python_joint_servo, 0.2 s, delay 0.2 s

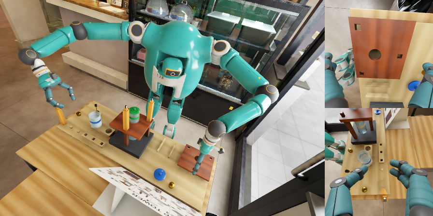R joints 44 83 -38 72 130 -77 1, 475 -424 215, 13 65 -75, 98 -19 1, 50, tips 0 -34 145, 12 33 147, -12 33 147. L joints 67 65 -73 98 -103 71 38, 455 281 71, 0 0 -100, 98 -19 0, 126, tips 0 100 127, 12 -100 131, -12 -98 131. Torso joints 468. Base. Camera 923 95 751, -74 -9 -67, -25 96 15
right.servo_j([0.769, 1.441, -0.659, 1.263, 2.266, -1.340, 0.024])
right.gripper.move(0.050)
right.move_thumb(0.000, -0.034, 0.145)
right.move_index(0.012, 0.033, 0.147)
right.move_middle(-0.012, 0.033, 0.147)
left.servo_j([1.169, 1.137, -1.277, 1.718, -1.790, 1.234, 0.667])
left.gripper.move(0.126)
left.move_thumb(0.000, 0.100, 0.127)
left.move_index(0.012, -0.100, 0.131)
left.move_middle(-0.012, -0.098, 0.131)
torso.move(0.468)
base.move(0.000, 0.000, 0.000)

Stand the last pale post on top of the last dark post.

right.servo_j([0.813, 1.328, -0.705, 0.885, 2.228, -1.488, -0.227])
right.gripper.move(0.049)
right.move_index(0.012, 0.032, 0.146)
left.servo_j([1.167, 1.135, -1.278, 1.714, -1.790, 1.233, 0.666])
left.move_index(0.012, -0.100, 0.130)
left.move_middle(-0.012, -0.100, 0.130)
